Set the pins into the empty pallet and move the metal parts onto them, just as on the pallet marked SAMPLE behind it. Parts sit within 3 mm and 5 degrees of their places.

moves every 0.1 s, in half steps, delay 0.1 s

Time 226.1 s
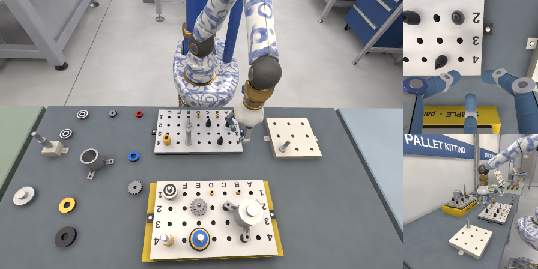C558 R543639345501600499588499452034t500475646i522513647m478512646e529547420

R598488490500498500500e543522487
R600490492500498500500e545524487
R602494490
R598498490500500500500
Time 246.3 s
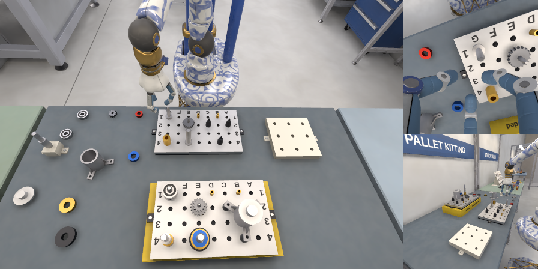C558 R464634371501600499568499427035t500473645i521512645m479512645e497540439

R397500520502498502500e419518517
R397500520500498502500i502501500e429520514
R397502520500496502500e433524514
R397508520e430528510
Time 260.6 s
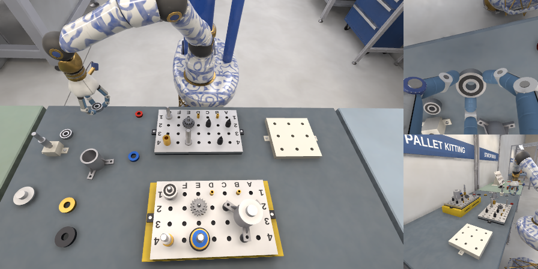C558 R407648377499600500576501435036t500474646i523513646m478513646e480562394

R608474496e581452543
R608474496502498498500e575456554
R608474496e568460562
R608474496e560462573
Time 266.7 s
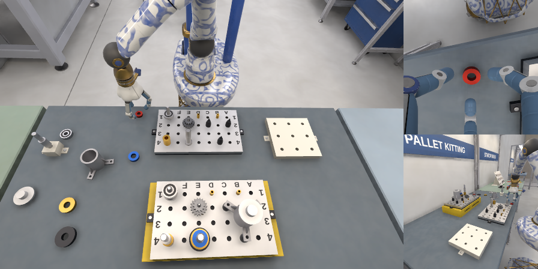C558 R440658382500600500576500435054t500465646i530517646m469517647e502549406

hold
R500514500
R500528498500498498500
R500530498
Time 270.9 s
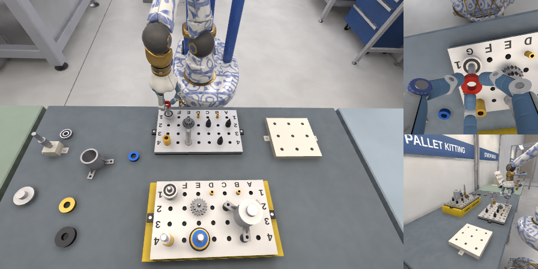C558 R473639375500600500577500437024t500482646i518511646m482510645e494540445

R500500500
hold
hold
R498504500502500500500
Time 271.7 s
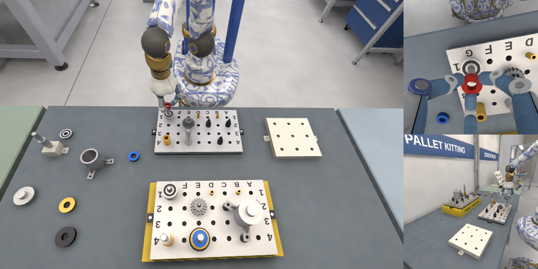C558 R472642375501600502577500437024t500481646i518510646m482510645e498540440

R500514500
R500522500
R500532500
R500534500
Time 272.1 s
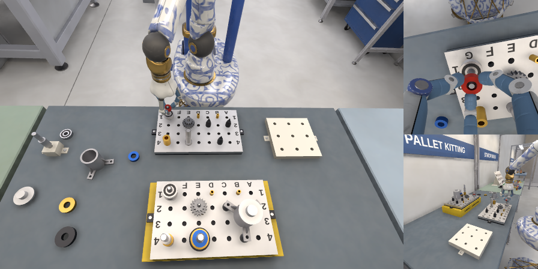C558 R472646375501600502578500437024t500481646i518510646m482510645e502540437

R498532500
R498524500
R500514500
hold
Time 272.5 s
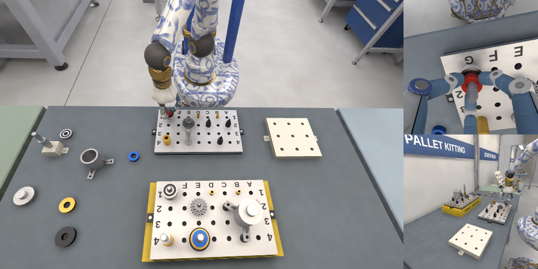C558 R472652375501600502578500437024t500481646i518510646m482510645e509541428

hold
R500500500t500513494i483490491m516491492
Rt500506498i492496497m507496497
Rt500499500i501500500m499500500
Rt500499500m499501500
Rt500498500i501501500m499501500
Rt500498500i501501500m498501500
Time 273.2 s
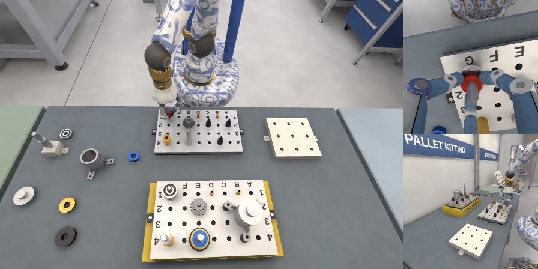C558 R472652375501600501578500437028t500479646i520511646m480511646e509541428

Rt500495500i504502500m496502500
Rt500493500i506504500m495503500
Rm496502501
Ri502502500
hold
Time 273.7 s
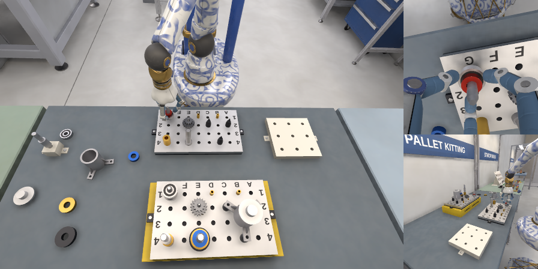C558 R472652375501600501578500437040t500473646i525514646m476513646e509541428

Rt500499500m500501500
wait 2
R500482500t500495500i504502500m495502500
R496464498t500494500i505503500m494503500
R482442497500502500500
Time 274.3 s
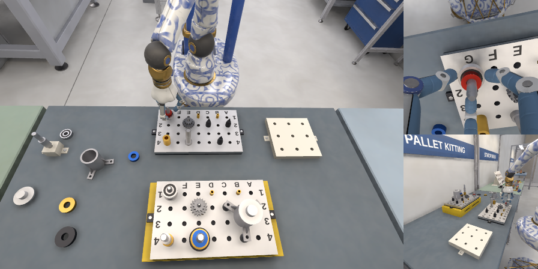C558 R472650375501600501578500437046t500469646i527516646m473515647e508541429

R465430492500504500500
R439434488500512500500i501500500e513502483
R419448483500518500500
R405466478502522502500
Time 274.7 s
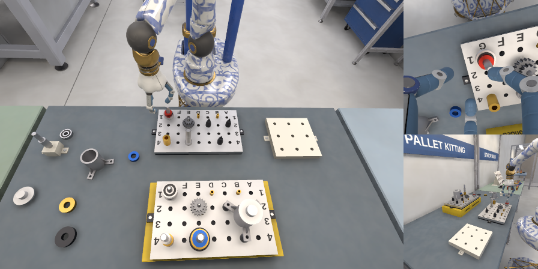C558 R462636373501600501573500432054t500465646i530518646m470517647e504540435

R393482478502526502500
R388494477500528502500
R389500478498530502500e460548400
R389502478498532502500e445552409
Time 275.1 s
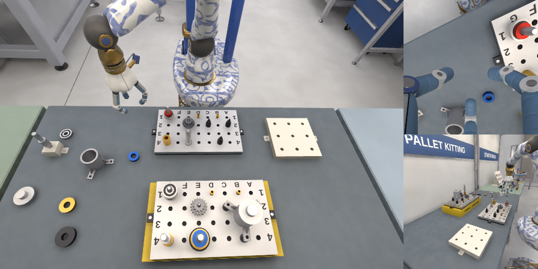C558 R440632368501600502559501419054t500465646i530517646m469517647e507547411

R388502476498532502500e431552424
R389502478498532502500e422554438
R389500479498532502500e415558451
R390500476498532504500e410562463
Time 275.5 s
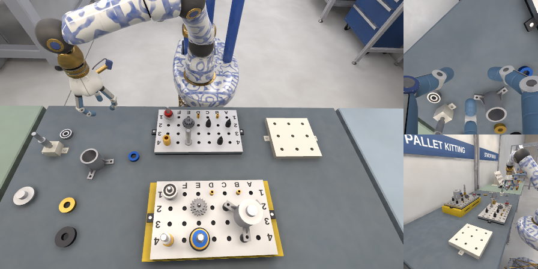C558 R416632363501600502538501408054t500465646i530517646m469518647e492559393

R390502476496530504500e402564476
R391512478496528502500e395572488
R393524478496528502500
R403544480498526502500
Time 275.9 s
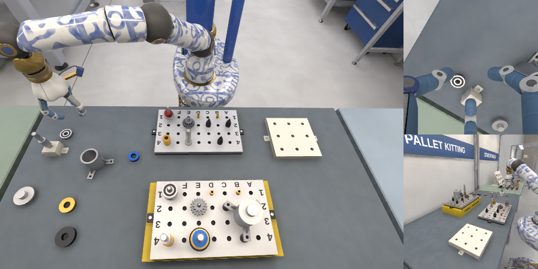C558 R392634359501600502517501402054t500465646i530517646m469518647e470574387

R417560483498522502500
R439578488496518504500
R461586492496514504500
R482568493
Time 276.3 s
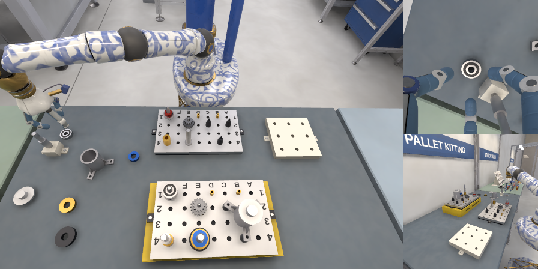C558 R377648356500600501502501400054t500465646i530517646m469518647e450592390

R492546496
R500522498
hold
R500500500
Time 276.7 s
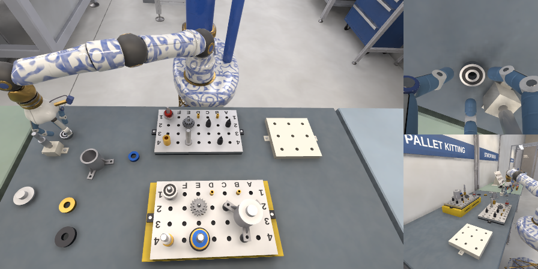C558 R375657355500600500500500400054t500465646i530517646m469518647e449596389

R498500500500500500500
hold
hold
R504514500
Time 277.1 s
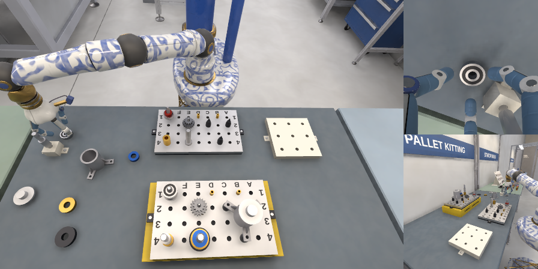C558 R375657355500600500500500400054t500465646i530517646m469518647e449596389

R506528498
R504530498
R500524500
R500514502
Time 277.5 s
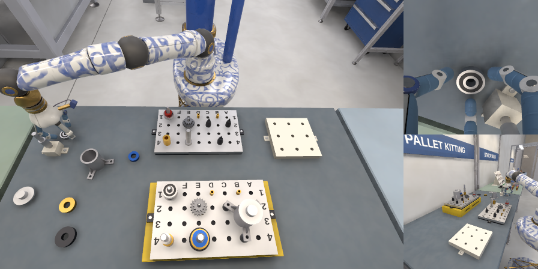C558 R376662355500600500500500400054t500465646i530517646m469518647e450597388

hold
hold
Rt500502500i498499500m502499500
Rt500504500i496498500m504498500
Rt500504500
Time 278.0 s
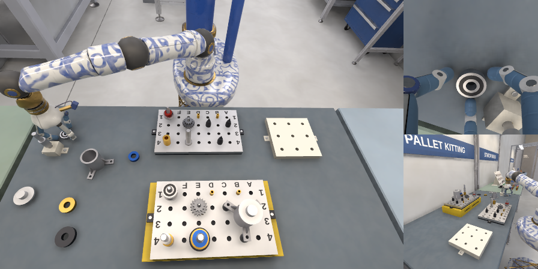C558 R376663355500600500500500400052t500466646i530517646m470517646e450597387

Rt500504500i496498500m504498500
Rt500504500i496498500m504498500
Rt500504500i496498500m504498500
Rt500504500i496498500m504498500
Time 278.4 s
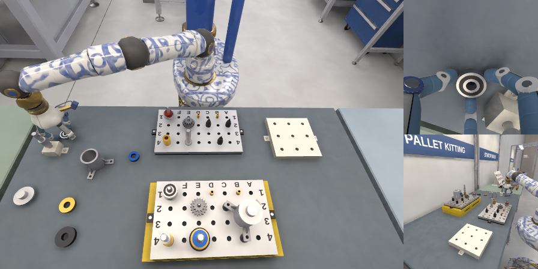C558 R376663355500600500500500400042t500471646i525515646m475515646e450597387

Rt500504500i501500500m504498500
Rt500503499i495497498m505497498
Rt500509496i487492494m513492494
Rt500511495i483490492m515491492
Ri484491493m514491493
R500496500t500511496i485492494m514492494
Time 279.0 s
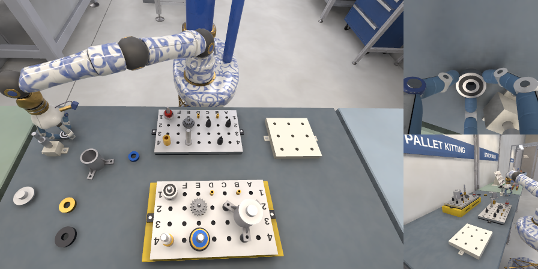C558 R376663355500600500500500400037t500474646i523513646m478513646e450597387

R502482500
R508464502e508484498
R532452506500496498500e539460488
R561448510500492498500t500512495i484491493m515492493e571434480
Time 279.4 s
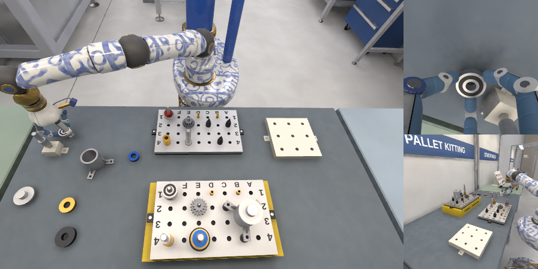C558 R377658355500600500500500400037t500474646i523513646m477513646e451596387

R585454515500490500500t500514495i482490492m517491492
R597462520502488500500t500515494i480489491m519489491
R603470522502484500500t500516493i479488490m520489490
R603474522502482500500e599432508
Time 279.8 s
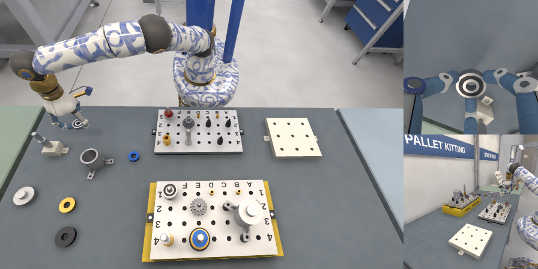C558 R395649359499600499509499400036t500474646i523513646m477513646e469579384

R605476522502482498500e595438516
R605476522502482498500e590440527
R605476522502480498500
R605478522504480498500
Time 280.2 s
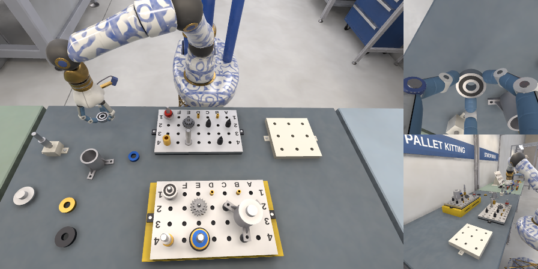C558 R418645363499600499522499402036t500474646i523513646m477513646e491564388

R603478522504480500500
R603478522502480500500e572452568
R605476522502480498500e564458574
R605478520502482498500
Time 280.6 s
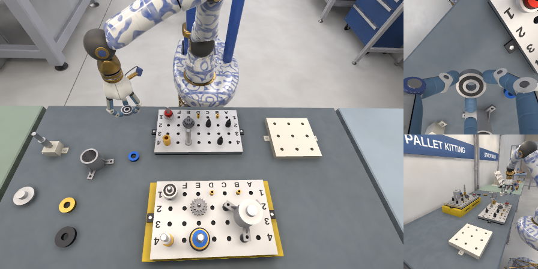C558 R440640368499600499536499407036t500474646i523513646m477513646e507552401

R605480520502484500500
R603484522504484500500e537472592
R595494520504486498500e542486570
R585502517502490498500e549496545
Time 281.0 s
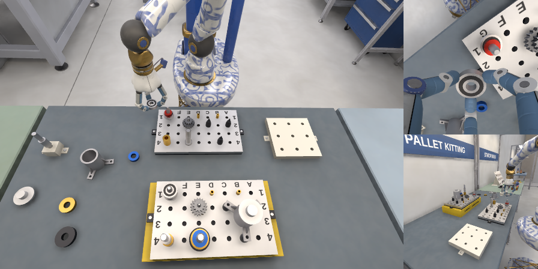C558 R462636373498600499547500412036t500474646i523513646m477513646e518544422

R557512513502494498500
R529520508
R508514504
hold
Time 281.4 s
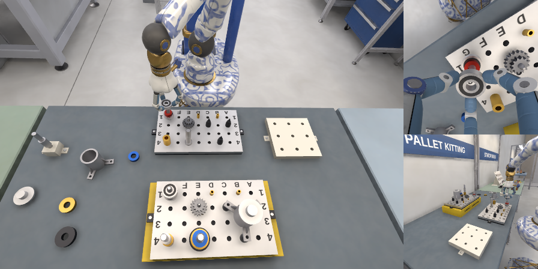C558 R472640375499600500550500414036t500474646i523513646m477513646e525544428

hold
hold
R500504500
R502508500
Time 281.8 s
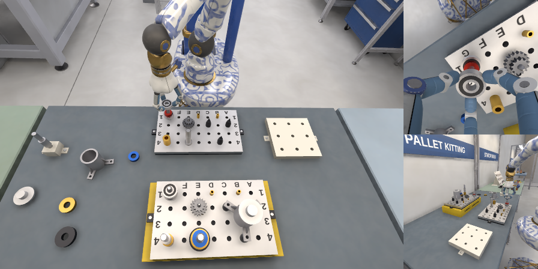C558 R473640375500600500550500414036t500474646i523513646m477513646e525544428

R500510500
R500508500
R500508498
R500510500
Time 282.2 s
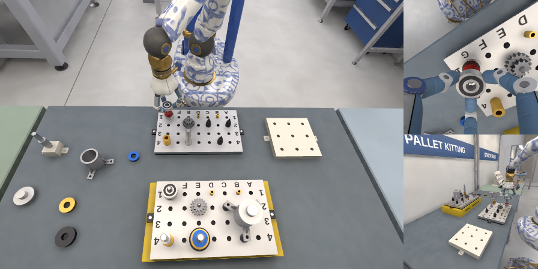C558 R473642375500600500550500414036t500474646i523513646m477513646e524544427

R500518500
R500524500
R500526500
R500522500
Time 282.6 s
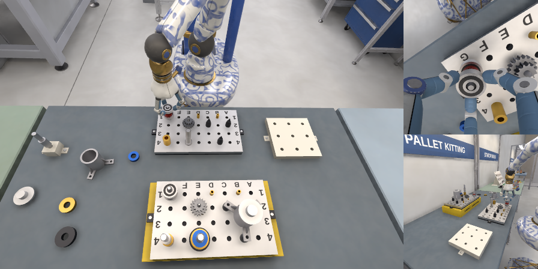C558 R473646375500600501550501414036t500474646i523513646m477513646e522543426

R500516500
R500508500
R500502500
hold
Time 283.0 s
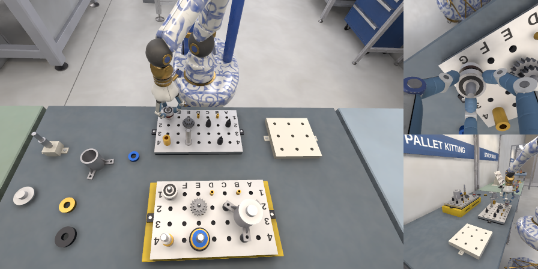C558 R473650375500600500550500414036t500474646i523513646m477513646e521544424

hold
R500500500t500508497i489494496m511494496
Rt500501500i499500500m501500500
Rt500499500i501500500m499500500
Rt500499500i501501500m499501500
Rt500498500i501501500m499501500
Rt500498500i502501500m498501500
Rt500493500i505503500m494503500
Rt500494500m495503500
hold
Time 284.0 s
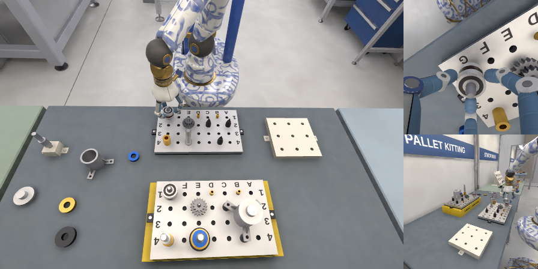C558 R473650375500600500550500414045t500470646i527515646m474515646e521544424

hold
hold
hold
R500496500
R500486500e498486502
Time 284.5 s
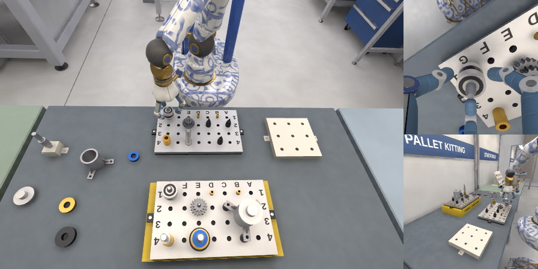C558 R473650375500600500550500414053t500465646i530517646m470517646e521544424

R500470500e498470500
R500458500e498458500
R500448500e500456506
R500450500e500458506
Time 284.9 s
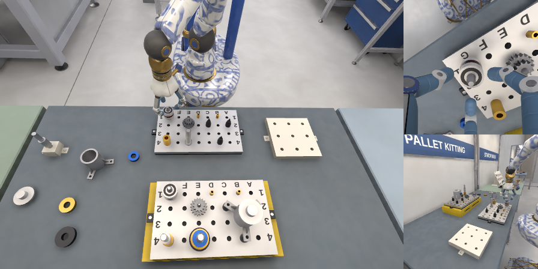C558 R473642375500600500550500414053t500465646i530517646m470517646e521538425

R500456502e500460502
R500460500e500460498
R500460500e500458498
R500458500e500458500
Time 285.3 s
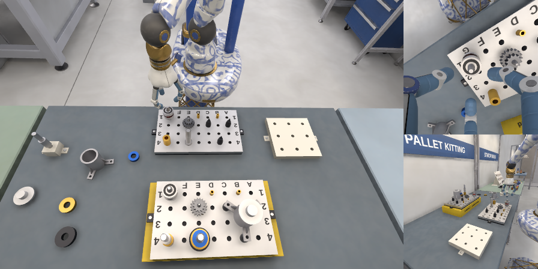C558 R473632375500600500550500414053t500465646i530517646m470517646e521529425

R500456500e500458500
R500458500e500458500
R500464500e500460496
R500474500e497462490
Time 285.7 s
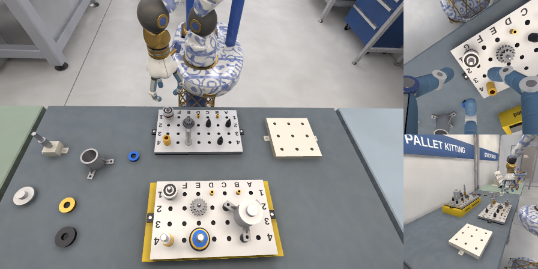C558 R473623375500600500550500414053t500465646i530517646m470517646e521520425

R500486500e498478492
Re500494498
hold
hold
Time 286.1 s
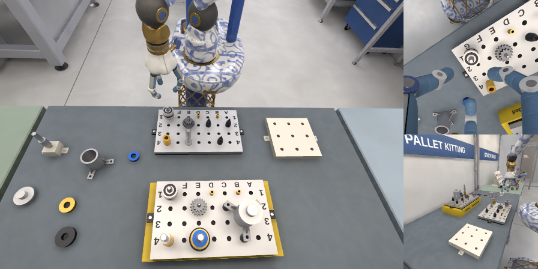C558 R473621375500600500550500414053t500465646i530517646m470517646e521515424

hold
B500498500
B502491500
R498500500 B505481500
R496500498500500498500 B507471500
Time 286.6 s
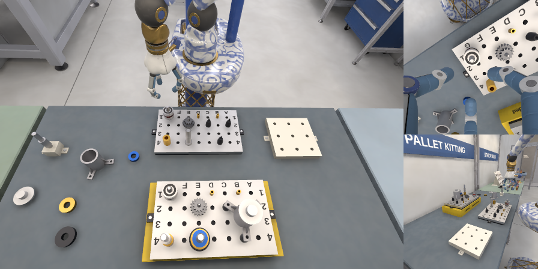C558 R472620375499600500550500414053t500465646i530517646m470517646e519515424

R496500500 B509462500
B511453501
B513446501
R498500498 B514441500
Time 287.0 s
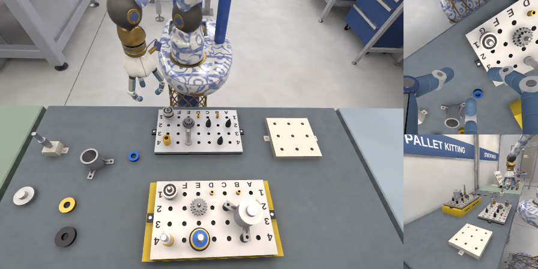C558 R456621371500600500550500414053t500465646i530517646m470517646e503515420

B515438500
B516436501
B516436501
B515439500
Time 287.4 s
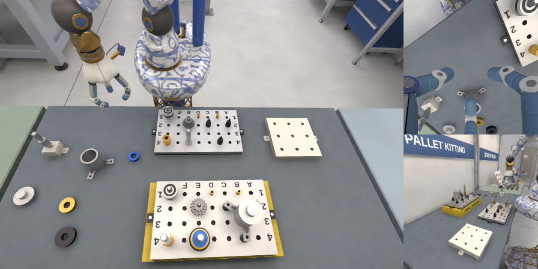C558 R429621363500600500551500414053t500465646i530517646m470517646e477515413

B514442500
B512448501
B510456501
B508465500
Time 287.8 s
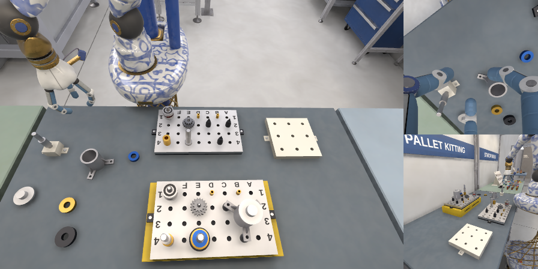C558 R404621356500600500551500414053t500465646i530517646m470517646e452515406

B506475500
B504485500
hold
hold
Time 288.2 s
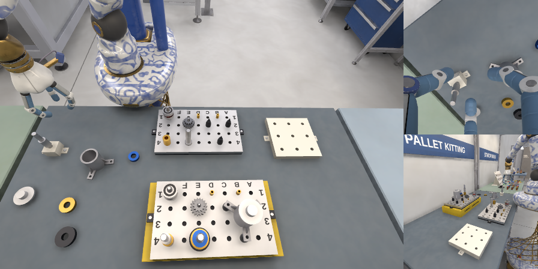C558 R393621353500600500551500414053t500465646i530517646m470517646e440515403

hold
hold
R501506484t500498500i502501500m498501500
R506512464500498500500t500494500i506503500m494503500
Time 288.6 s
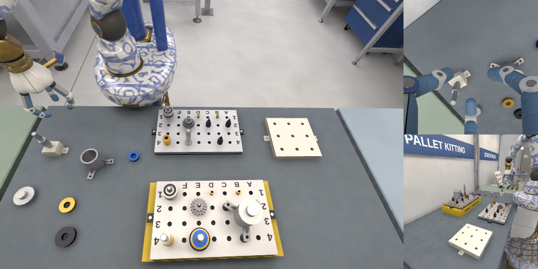C558 R393621353500600500551500414053t500465646i530517646m470517646e440515403

R507520440500494500500
R510526421500494500500i504502500m496502500e520536421
R511532409500492500500e521544415
R513534403498490500500e514548419
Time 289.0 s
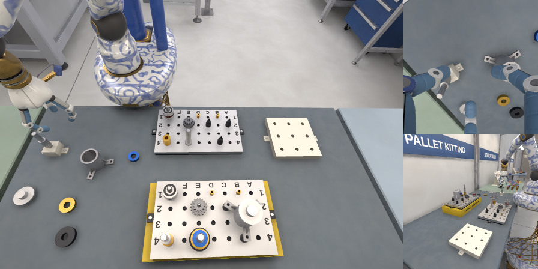C558 R394625341500600501553501415065t500460646i535520646m465520647e443520390

R513534403498490500500e508550425
R513534403498490500500e504552432
R513534403496488500500e499554436
R513534401496488498500e497556438
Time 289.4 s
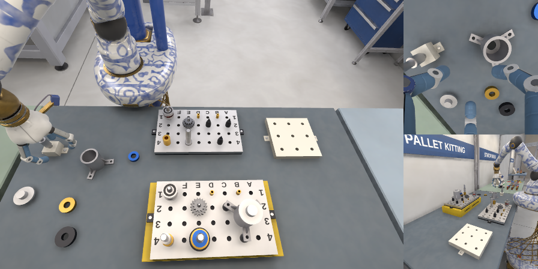C558 R397632320500600502560502420066t500459646i535520646m465520647e445531373

R513532401496488500500
R513534401496488500500
R515534401498490500500
R513534401498490500500
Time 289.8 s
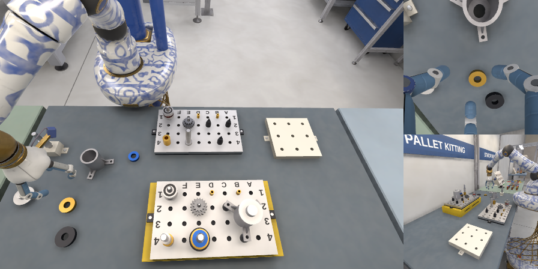C558 R400640299500600501567501425066t500459646i535520646m464520647e443545359

R513536401496490500500e475578449
R513538403496490498500e472584455
R511544413496492500500
R510546425496494500500
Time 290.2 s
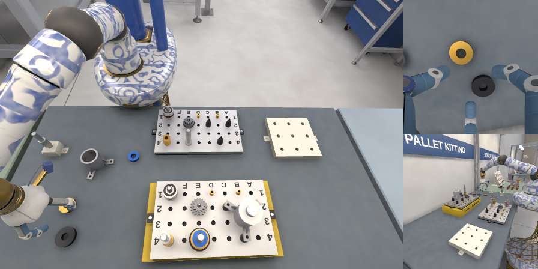C558 R404648279500600502572501431066t500459646i535520646m464520647e437563348

R507540450496496500500
R503532474
R501518490
hold
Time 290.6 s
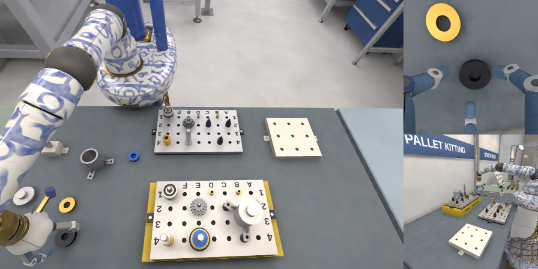C558 R405657267500600501574501433066t500459646i535520646m464520647e430577342

R500498498
hold
R500500500
R504512500500498498500
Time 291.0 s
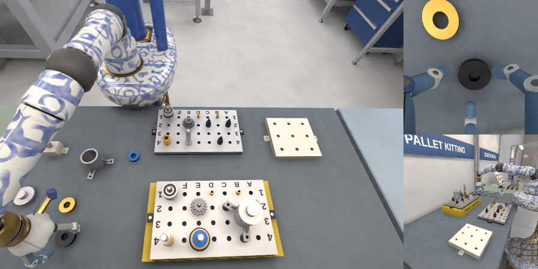C558 R405657267500600500574500433066t500459646i535520646m464520647e430577342

R508524500
R506526500498498500500
R504522500
hold
